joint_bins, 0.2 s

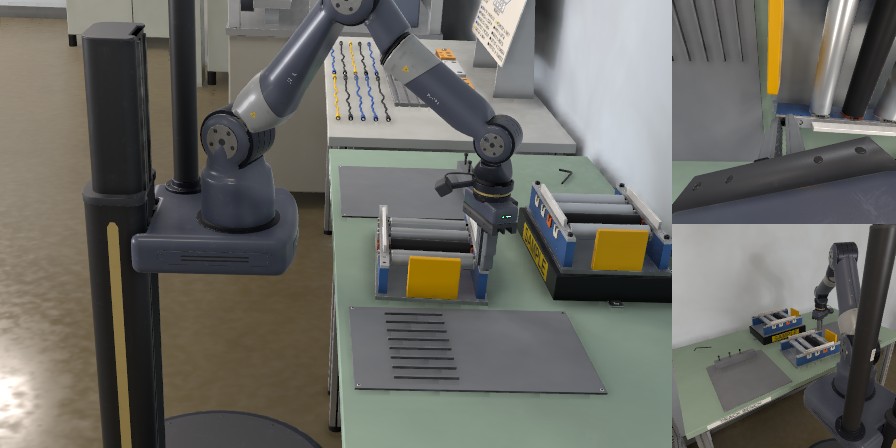R joints 26 44 80 0 57 137, 506 -215 74, 0 0 -100, -30 95 0, 8. Torso joints 523. Base. Camera 184 -1636 756, 4 92 -40, 100 -3 4

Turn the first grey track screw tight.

128 128 128 128 128 128 43 128 128 128 128
